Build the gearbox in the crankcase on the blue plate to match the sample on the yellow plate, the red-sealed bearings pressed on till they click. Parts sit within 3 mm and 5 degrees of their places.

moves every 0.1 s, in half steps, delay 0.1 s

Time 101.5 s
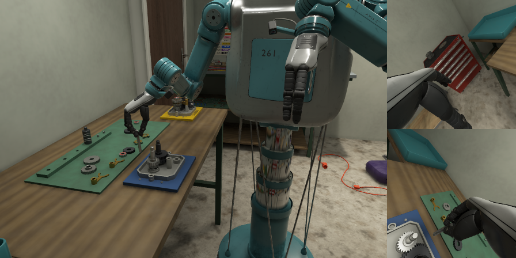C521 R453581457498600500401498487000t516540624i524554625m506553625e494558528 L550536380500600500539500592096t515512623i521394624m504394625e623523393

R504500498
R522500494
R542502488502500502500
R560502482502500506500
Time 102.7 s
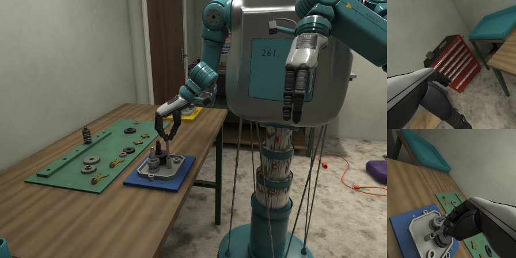C521 R479582450492600502401492487000t516540624i525554625m506553625e511564520 L550536380500600500539500592096t515512623i521394624m504394625e623523393

R500508500
R500508500
R500508500
R500512500
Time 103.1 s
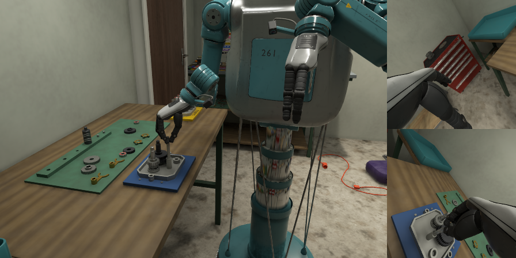C521 R479584450492600502401492487000t516540624i525554625m506553625e511564521 L550536380500600500539500592096t515512623i521394624m504394625e623523393

R500514500
R500510500
R500504500
hold
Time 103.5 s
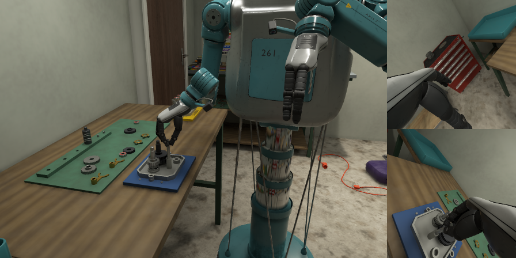C521 R479586450492600502401492487000t516540624i525554625m506553625e512564522 L550536380500600500539500592096t515512623i521394624m504394625e623523393

hold
R500512500
R500524500
R500530502
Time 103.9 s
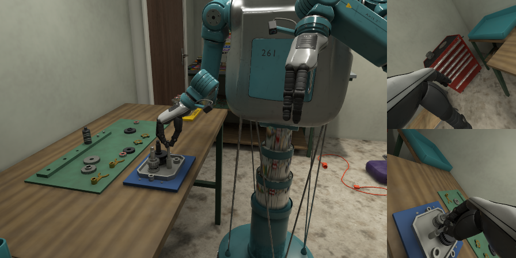C521 R479589450492600502401492487000t516540624i525554625m506553625e512564522 L550536380500600500539500592096t515512623i521394624m504394625e623523393

R500526500
R500516500
hold
hold
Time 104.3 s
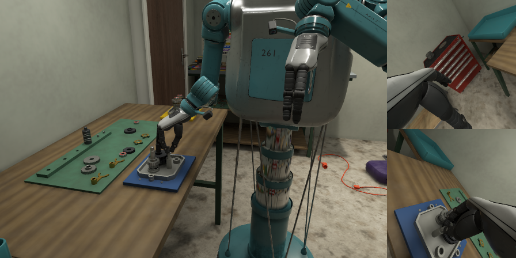C521 R479592450492600502401492487000t516540624i524554625m506553625e513564524 L550536380500600500539500592096t515512623i521394624m504394625e623523393

R500500500500498502500i499497499
Rt500501499i499501500m501502499
Rt499493500i500508500m501509500
R500496500t499487500i501512500m501513500
R500478500t499488501i501511500m500512501
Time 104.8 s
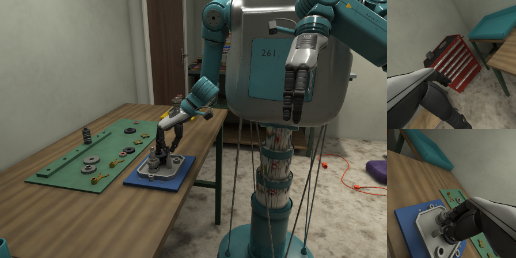C521 R479592450491600502401492486007t515536624i524559625m506558625e513564524 L550536380500600500539500592096t515512623i521394624m504394625e623523393

R496458502i499507500m500507500
R474454506500504498500
R446464514500510498500e468498488
R420482520500516496500e462496492
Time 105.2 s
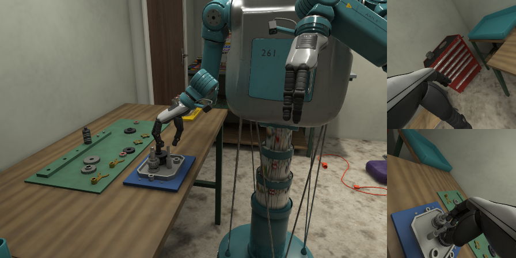C521 R476585451492600502401492488026t515527625i524568625m507568625e510564522 L550536380500600500539500592096t515512623i521394624m504394625e623523393

R404494524498520496500e462494494
R398506526498522496500e466494494
R400518526498522498500m500499500e468494496
R402532524498522498500e474494494
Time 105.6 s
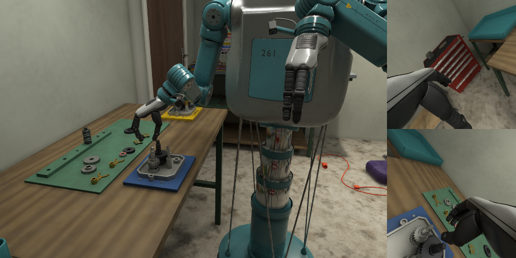C521 R456585456495600502400495502026t515526625i524568625m507568625e502563520 L550536380500600500539500592096t515512623i521394624m504394625e623523393

R406542524498522498500e476494492
R412546522498522498500e476494488
R420544520498520498500e476494486
R434536516498516498500
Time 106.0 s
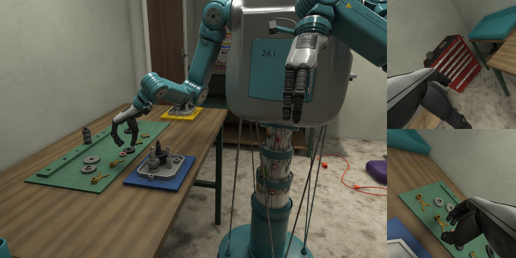C521 R437593461498600501402498518026t515526625i524568625m507567625e497561518 L550536380500600500539500592096t515512623i521394624m504394625e623523393

R452526512498512500500
R476514506
R492504502
hold
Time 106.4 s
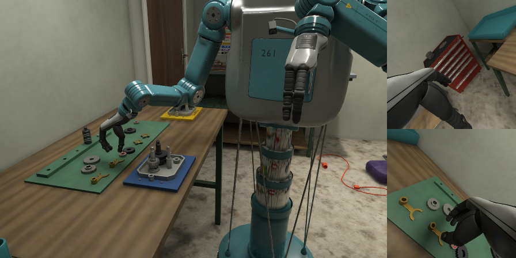C521 R429598463499600500403499525026t515526625i524568625m507567625e495561516 L550536380500600500539500592096t515512623i521394624m504394625e623523393

hold
R498516486
R494530474
R492538470
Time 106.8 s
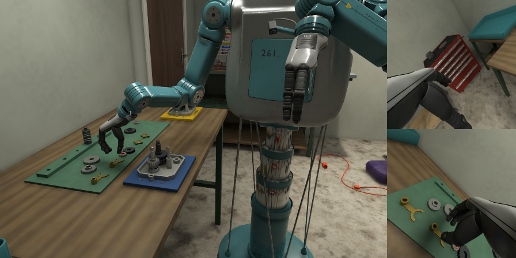C521 R428600461499600501403499525026t515526625i524568625m507567625e495561515 L550536380500600500539500592096t515512623i521394624m504394625e623523393

R494538476
R496534486
R498530496
R500518500
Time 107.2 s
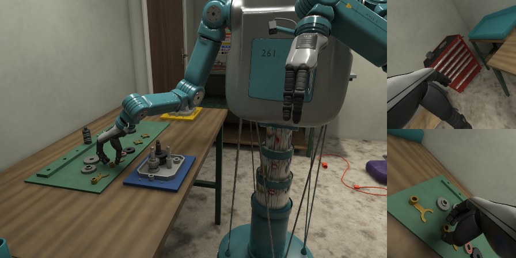C521 R427608457499600501403499525026t515526625i524568625m507567625e495561510 L550536380500600500539500592096t515512623i521394624m504394625e623523393

hold
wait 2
Rt500506499i500496500m500495500
hold
Rt500505500i500496500m500495500
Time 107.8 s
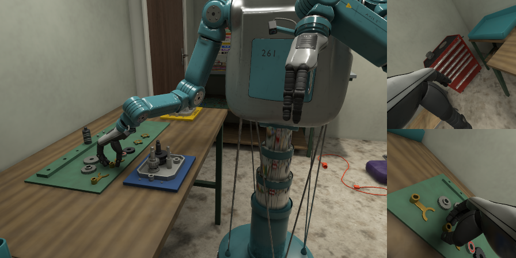C521 R427609457499600501403499525021t515529624i524566625m507564625e495561510 L550536380500600500539500592096t515512623i521394624m504394625e623523393

Rt500503500i500495500m500495500
Rt500503500m500495500
Rt500504500i500495500m500495500
Rt500501500i500499500m500499500
